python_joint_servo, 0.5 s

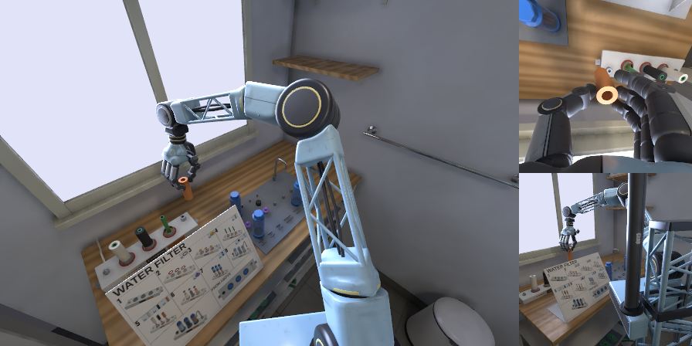R joints -2 43 54 80 -27 72 -78, 656 444 1094, -10 10 -99, -67 72 14, 31, tips 0 -27 176, 30 23 178, 0 27 178, -30 24 178. Torso joints 475. Base. Camera 25 195 1637, 76 -8 -64, -10 -99 0
arm.servo_j([-0.033, 0.756, 0.937, 1.398, -0.465, 1.264, -1.358])
arm.gripper.move(0.031)
arm.move_thumb(0.000, -0.027, 0.176)
arm.move_index(0.030, 0.023, 0.178)
arm.move_middle(0.000, 0.027, 0.178)
arm.move_ring(-0.030, 0.024, 0.178)
torso.move(0.475)
base.move(0.000, 0.000, 0.000)

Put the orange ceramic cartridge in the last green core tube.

arm.servo_j([-0.226, 0.808, 0.938, 1.324, -0.495, 1.271, -1.264])
arm.gripper.move(0.016)
arm.move_thumb(0.000, -0.024, 0.175)
arm.move_middle(0.000, 0.023, 0.177)
arm.move_ring(-0.030, 0.023, 0.178)
